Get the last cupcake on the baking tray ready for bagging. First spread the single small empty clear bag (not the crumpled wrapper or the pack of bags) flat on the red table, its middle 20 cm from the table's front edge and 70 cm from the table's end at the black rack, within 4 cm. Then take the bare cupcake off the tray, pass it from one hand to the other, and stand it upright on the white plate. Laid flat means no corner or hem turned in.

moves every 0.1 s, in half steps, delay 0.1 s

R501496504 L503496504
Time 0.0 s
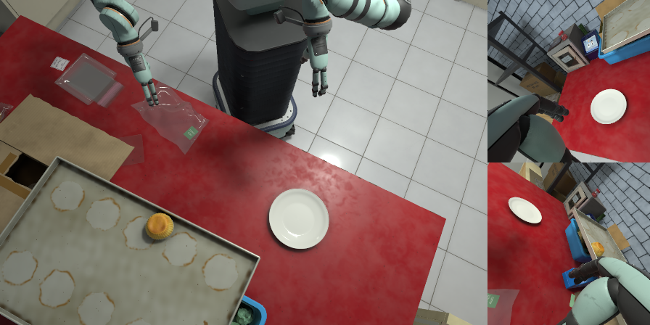C571 R439713379500600500531500405081t513490603i518589604m503590605e396680464 L546684371500600500469500595080t513510603i518411604m503410605e601675416

hold
R502496502 L500498500498498502500
L497498496495494505500
L495498495491490509500
L493496493490488514500e496512499
L490496489488484518500e496512499
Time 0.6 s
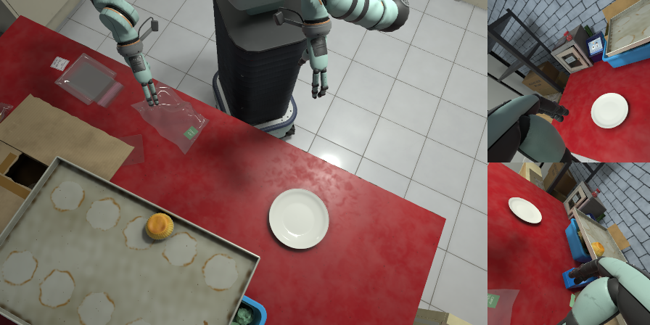C571 R439713379500600500531500405081t513490603i518589604m503590605e396680464 L545684369495600495464503593080t513510603i518411604m503410605e601676416

L490496485485480522500e492518497
L487494482482478527500e490524498
L485492478480474531500e490526498
L483490478479472537500e488528498
L482486476476470542500e486532498
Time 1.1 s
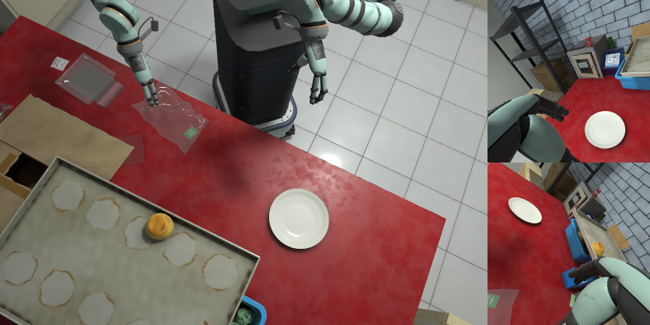C571 R439713379500600500531500405081t513490603i518589604m503590605e396680464 L540682362470592474442504581080t513510603i518411604m503410605e599683415

L482482474475468548500e486534500
L482482474474468554500e486538500
L482478476475466560500e484540502
L484474476476466568500e482542503
L487470478475466575500e482542505
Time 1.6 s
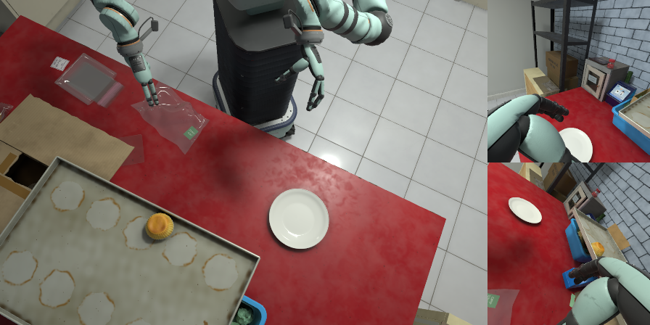C571 R439713379500600500531500405081t513490603i518589604m503590605e396680464 L534676353442557442422482560080t513510603i518411604m503410605e595692416

L493468477475466580500e482544505
L506460473472468583500e485544508
L533456461461470577500e499544510
L568450443447474550500e528538514
L596452437435482510500e555526514
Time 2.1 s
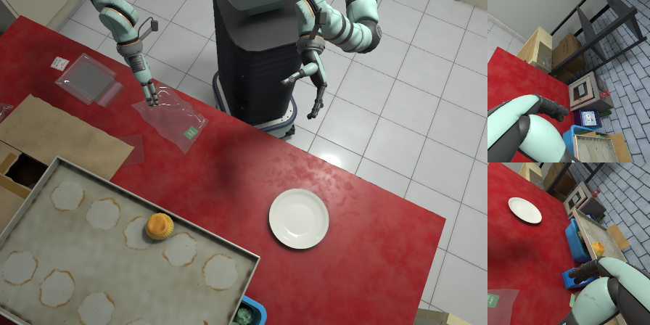C571 R439713379500600500531500405081t513490603i518589604m503590605e396680464 L540663341444491418431450552080t513510603i518411604m503411605e595703418

L601458445432488478500e573516517
L593470458438496461500e578512523
L577486472444506452500e579508529
L563504487452514446500e578506533
L554516498460522449500e574504534
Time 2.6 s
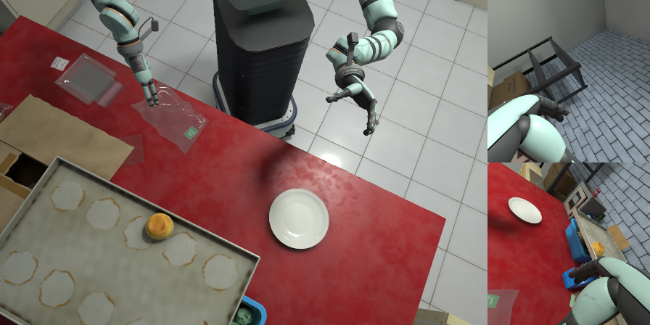C571 R439713379500600500531500405081t513490603i518589604m503590605e396680464 L561657331434468432426510567080t513510603i518411604m503410605e616706425

L552514507472530462500e565500533
L553506516482538476500e555498532
L554498524492544485500e547496529
L557504530504544487500e543494528
L560516534514542486500e539494529
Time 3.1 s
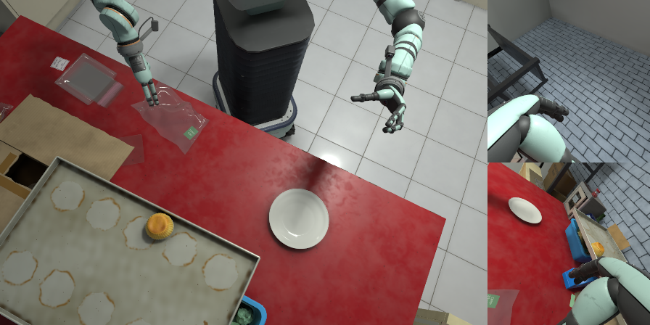C571 R439713379500600500531500405081t513490603i518589604m503590605e396681464 L575660336409478464459533585080t513510603i518411604m503410605e632705433

L562528533524538482500e534494527
L564538535532534481500e532492526
L568548534538526480500e530490526
L572552536541520478500e528490526
L574554538545514477500e526490524
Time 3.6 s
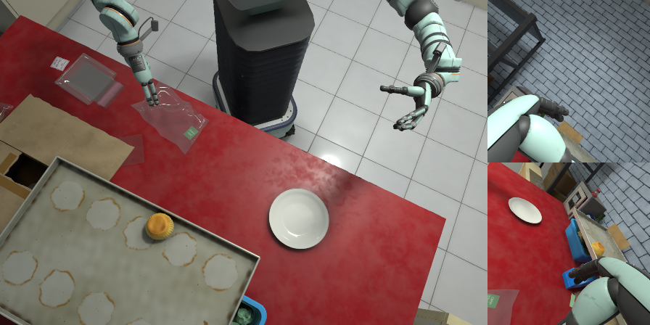C571 R439713379500600500531500405081t513490603i518589604m503590605e396680464 L592673346401502488489508599080t513510603i518411604m503410605e641703442

L576556537545508479500e524490523
L576552537545504479500e521488521
L575550540543500479500e519488519
L572546538542496482500e517490520
L570540536538492482500e514488516
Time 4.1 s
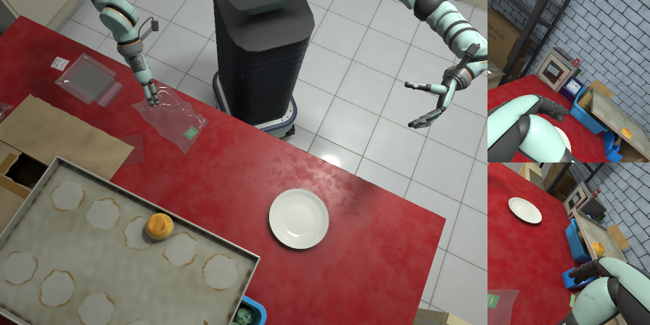C571 R439713379500600500531500405081t513490603i518589604m503590605e396680464 L613689356403523495488468594080t513510603i518411604m503410605e647700448

L564534535534492483500e512490514
L555526532530492487500e508492511
L547524528525492488500e507494509
L538518523519494489500e505494507
L529512520513494492500e505496503
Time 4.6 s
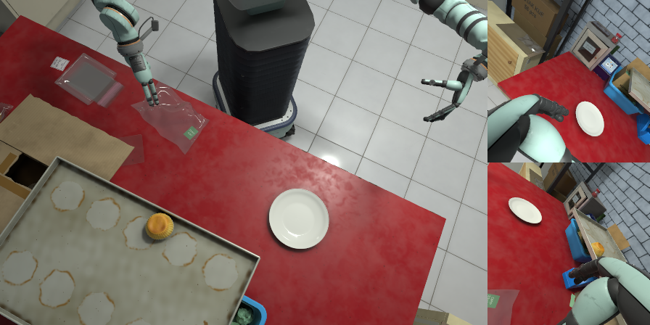C571 R439713379500600500531500405081t513490603i518589604m503590605e396680464 L628698363407536495476447581080t513510603i518411604m503410605e650699452

L520504513509496495500e502496502
L509500507
L501498504
hold
hold
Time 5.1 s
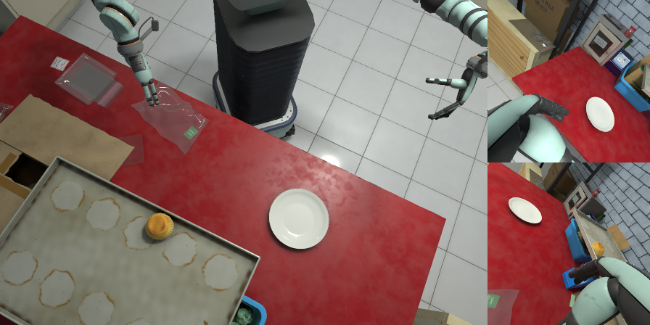C571 R439713379500600500531500405081t513490603i518589604m503590605e396681464 L631699365408538495473444578080t513510603i518411604m503410605e651698453

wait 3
L501496504
hold
hold
R482502499500506500500t500502501i500498501m500498500e500514498
R461508496502514502500t500507501i500493501m500492500e498526502
R444512492504520501500t500511501i500489501m500488500e500530500 L498496502
R434514490504522501500t500513500i500488500m500488500e500528502
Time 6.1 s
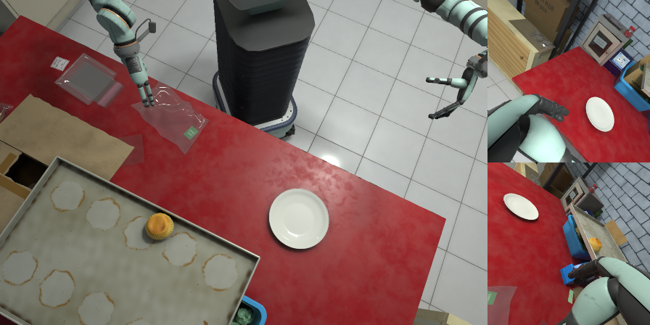C571 R434714378500600502524502403077t513494604i518583606m503584605e396685465 L631698365408538495473444578080t513510603i518411604m503410605e651698453

R431516488504524501500t500512500i500489500m500488500e500516502
R434514490504524501500t500512500i500489500m500488500
R445512494502520502500t500506500i500497500m500498500
R461506496502514502500t501516498i500491499m500495499
R479502497t500503500i500497500m500496500
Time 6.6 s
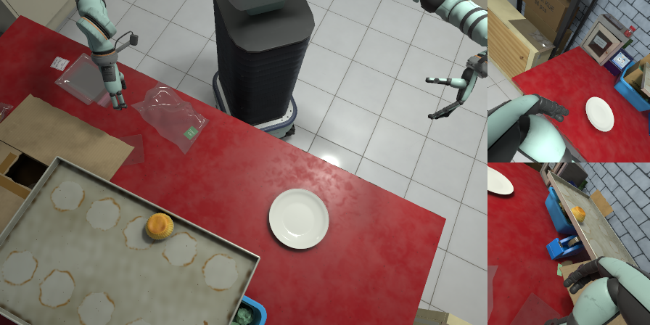C571 R418719375500600505505505400046t513510605i518569606m503569605e396688466 L631698365408538495473444578080t513510603i518411604m503410605e651698453

Rt500509499i500493499m500494499
Rt499496500i500501500m500498500
Rt500496500
hold
hold
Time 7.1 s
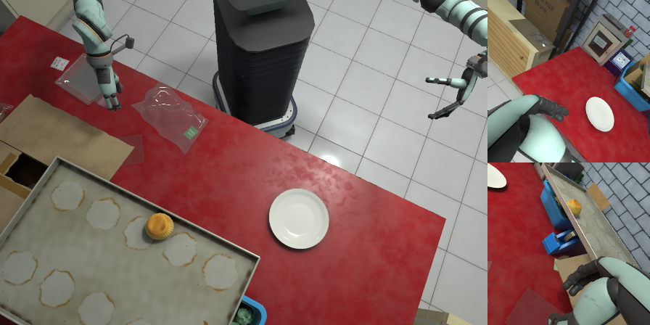C571 R415719375500600506502506400038t513515604i518565605m503565605e396688465 L631698365408538495473444578080t513510603i518411604m503410605e651698453

R501494504
R501492506
hold
hold
hold
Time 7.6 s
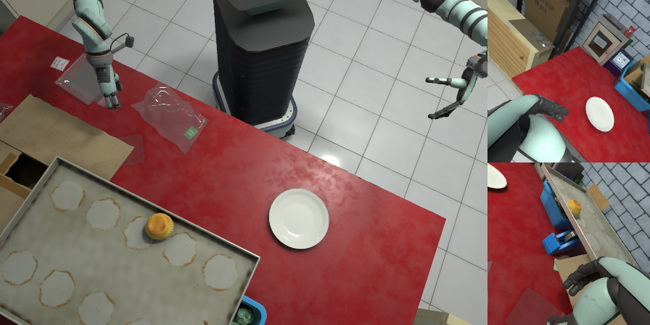C571 R415719375500600506502506400039t513513604i518566605m503565605e396687466 L631698365408538495473444578080t513510603i518411604m503410605e651698453

R502500502 L500500502
R502508500e501506496 L500510502e504506499
R500520500e501518496 L500524502e508518501
R500532500500502500500e504530497 L502536500502500502500e512530500
R502542500e506540497 L502544500e514540500
R502550502502500500500e506546497 L502552500e514548502
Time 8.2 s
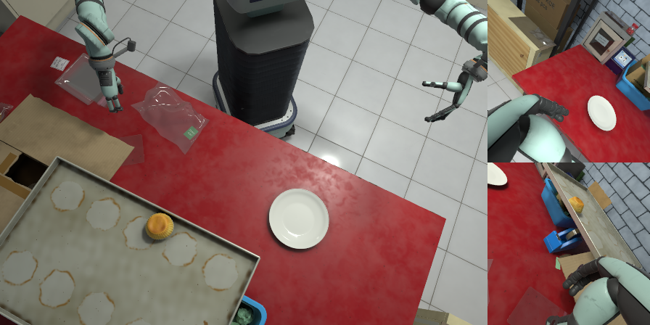C571 R415724375500600506501506400039t513513604i518566605m503565605e396691465 L631704365407538495473443578080t513510603i518411604m503410605e653702454

R500544502e506542499 L502544502e514544502
R500540502e506540499 L501540504e514542502
R501536504e506540499 L499534504500500500500e514540500
R501534504e508538499 L501534504e514540498
R500538502e508538497 L500538502e514542498
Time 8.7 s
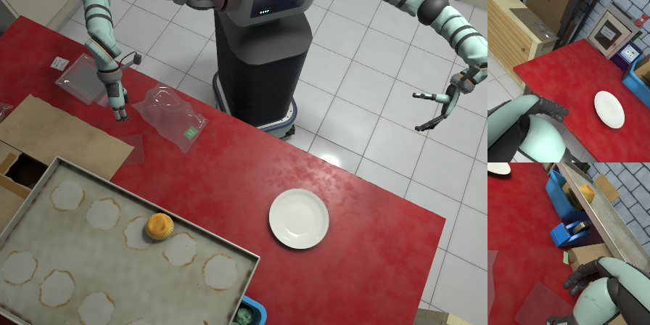C571 R415738374500600507501507400039t513513604i518566605m503565605e398705466 L631719364407538496473443577080t513510603i518411604m503410605e658717454

R500540500e508540497 L500540500e514542498
R500538502e508540497 L500538502e514542498
R500536502e508538499 L501536504e514542498
R500534502e510538497 L501534504e514540498
R501536504e510538499 L500536502e514540496
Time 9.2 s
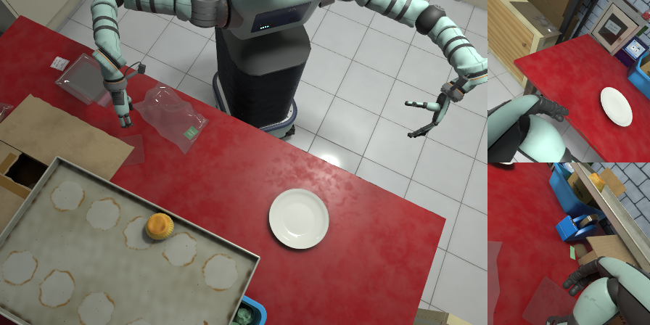C571 R415750374500600507501507400039t513513604i518566605m503565605e401717466 L631731364407538496473443577080t513510603i518411604m503410605e662728455

R499534504e510536499 L500534502e514540496
R498534502e512534498 L501532504e514538498
R500536502e514532500 L501532504e514538498
R500532504e516532502 L499526504e514538498
R498520504498500500500e516526502 L499516506498500500500e512530499
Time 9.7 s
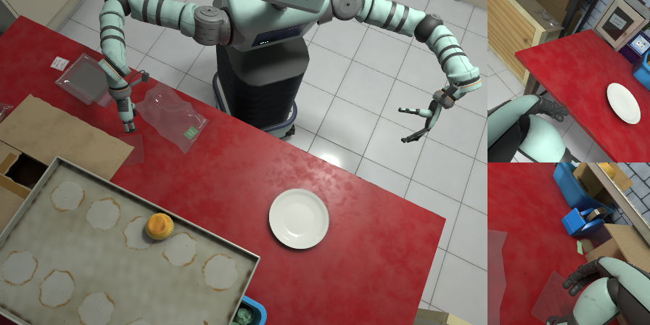C571 R415761375500600507501507400039t513513604i518566605m503565605e405726467 L631741364407538496473443577080t513510603i518411604m503410605e666738455

R498508504e510508503
R499498506e504494502 L499494506498500500500
Re500492498 L499494506
hold
hold
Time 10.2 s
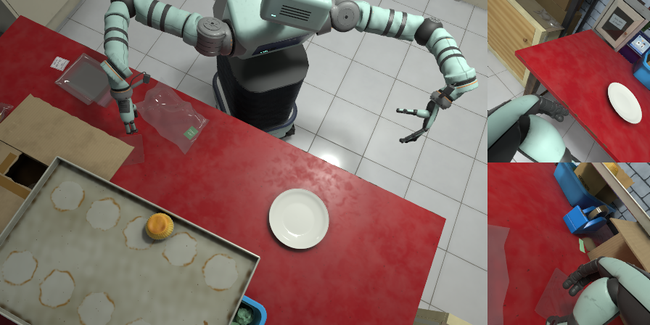C571 R415762375500600506501506400039t513513604i518566605m503565605e407727468 L631741365408538495473444578080t513510603i518411604m503410605e667740456

hold
L500500502 E499495
E494474
E486442
E478410
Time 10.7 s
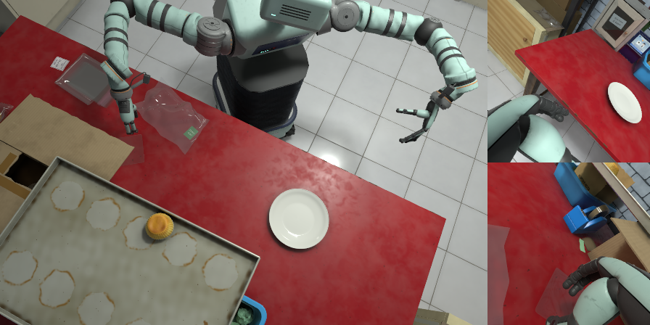C571 R415762375500600506501506400039t513513604i518566605m503565605e407727468 L631742365407538495473444578080t513510603i518411604m503410605e667740456

E473390
E472386
E476402
E483434
hold
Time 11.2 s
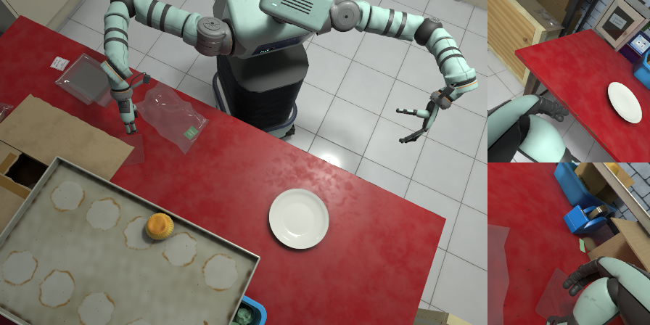C571 R415762375500600506501506400039t513513604i518566605m503565605e407727468 L631742365407538495473444578080t513510603i518411604m503410605e667740456

hold
hold
L501498502
hold
hold
R489512491498494501500e491526484
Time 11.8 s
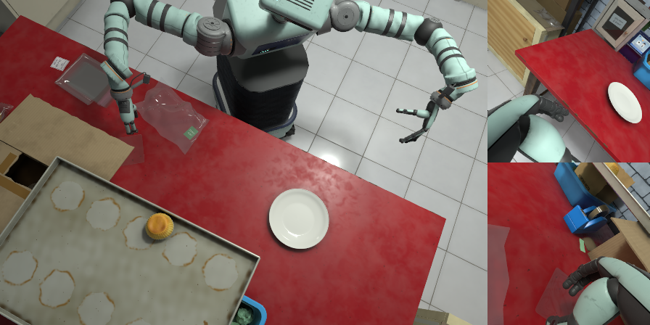C571 R415762375500600506501506400039t513513604i518566605m503565605e407727468 L631742365407538495473444578080t513510603i518411604m503410605e667740456

R476530480499488498500e486552471
R465542471499484498500e487552460
R461550465500482500500
R467548470500486500500
R475540478498492501500
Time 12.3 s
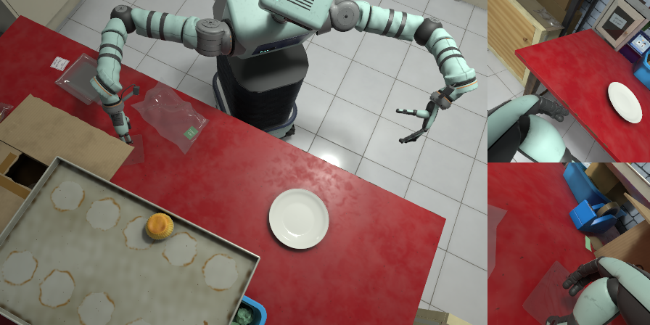C571 R407775367500600506515506401039t513513604i518566605m503565605e404739460 L631742365407538495473443578080t513510603i518411604m503410605e667740456

R482530486
R487518491
R495508497
hold
hold
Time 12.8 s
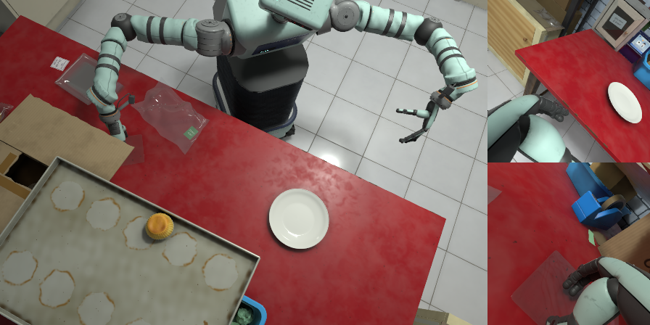C571 R404780364500600505517505402039t513513604i518566605m503565605e403743457 L631742365407538495473444578080t513510603i518411604m503410605e667740456

hold
R501500502
R500504500
R500506500
R501508502
R501508502
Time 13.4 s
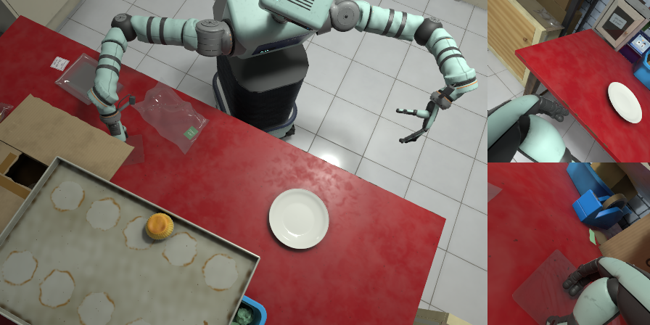C571 R404781364500600505516505402039t513513604i518566605m503565605e403743457 L631742365407538495473444578080t513510603i518411604m503410605e667740456

R501496502
R499496502m500501501
hold
hold
hold
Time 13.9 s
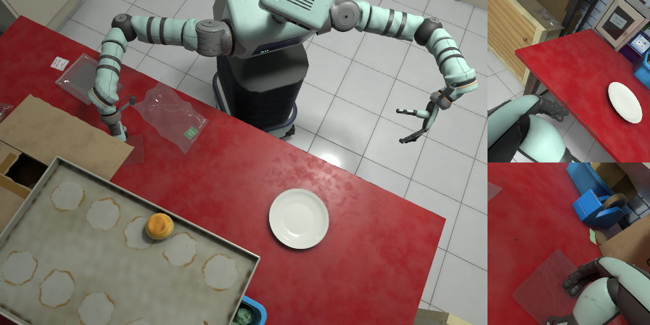C571 R404781364500600505516505402040t513513604i518566605m503565605e403743457 L631742365407537495473444578080t513510603i518411604m503410605e667740456

hold
R510500497
R522502490
R542502480m500501500
R562500468502498499500
R571500463m500502500
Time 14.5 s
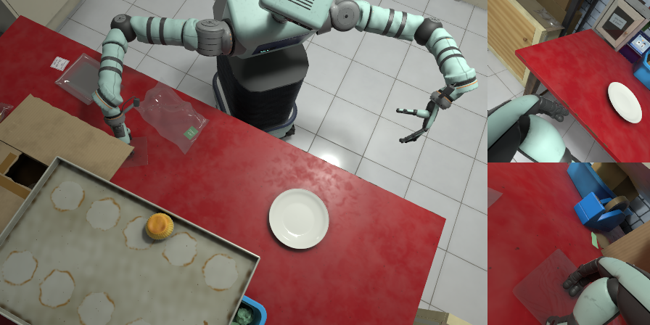C571 R410781361500600505516505401039t513513604i518565605m503565605e403741453 L631742365407538495473444578080t513510603i518411604m503410605e667740456

R573500463
R573500463
R573500465500498500500m500502501
R576500466i500501501
R576500468502498499500
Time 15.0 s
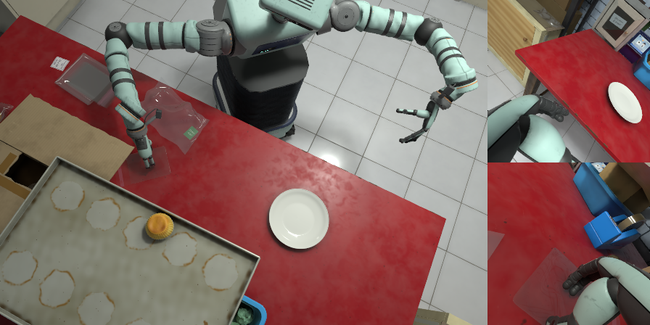C571 R430781350499600506518506402040t513513604i518565605m503566605e402735439 L631742365407538495473444578080t513510603i518411604m503410605e667740456

R577502470502496499500
R578502474
R578502482500494500500
R579502486i501502500
R580502490501494498500m500500501
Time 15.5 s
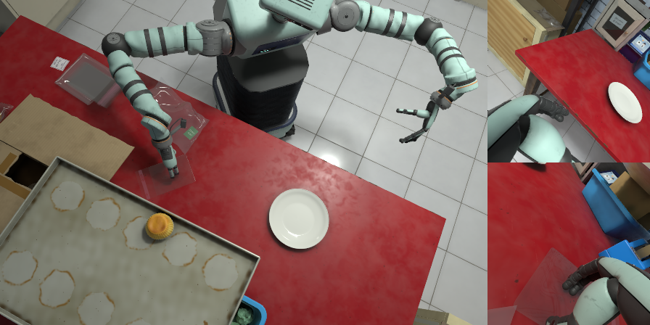C571 R451781343499600506521506402040t513513604i517565606m503566605e405728423 L631742365407538495473444578080t513510603i518411604m503410605e667740456

R582502495501492498500
R583502499500492500500
R582502504502490499500
R583502508502490499500
R583502508502490499500m500502500
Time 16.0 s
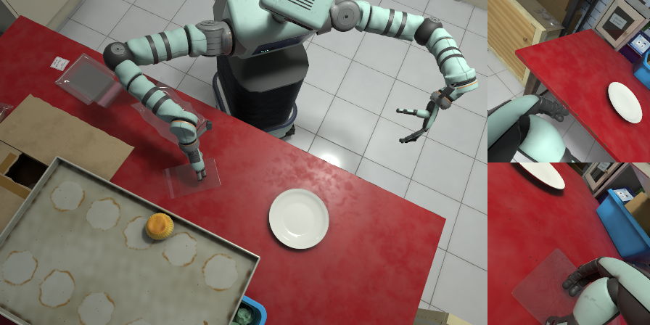C571 R474781342499600506528506404039t513513604i518566606m503565605e413720408 L631742365407538495473444578080t513510603i518411604m503410605e667740456

R581502508502490499500
R581502508500490500500
R582502510500490500500
R580502511502492499500
R565502509502492499500e554476458
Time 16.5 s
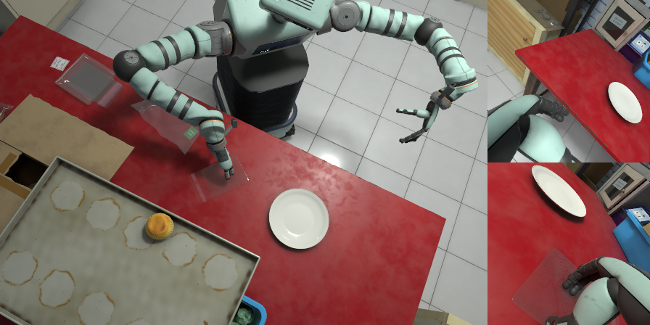C571 R496781343498600506536506407040t513513604i518565605m503566605e427709393 L631742365407538495473444578080t513510603i518411604m503410605e667740456

R545502506i500501500e537488471
R524502504
hold
Ri500502500
hold
